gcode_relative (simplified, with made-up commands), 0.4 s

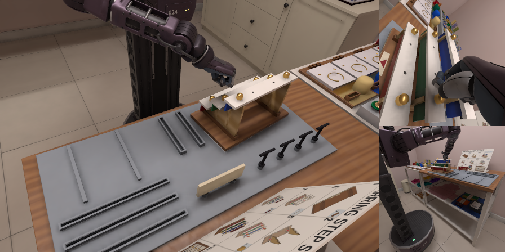R 544 -83 947, 26 10 -96, 34 92 18, 0, tips 29 55 85, 17 36 53, 5 34 54, -8 32 49, -18 31 46. Base. Camera 982 -501 1399, -57 40 -72, 51 86 8

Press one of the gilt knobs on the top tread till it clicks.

G91 G1 X11.1 Y3.9 Z10.3 A3.2 B5.4 C-14.3 S0.0
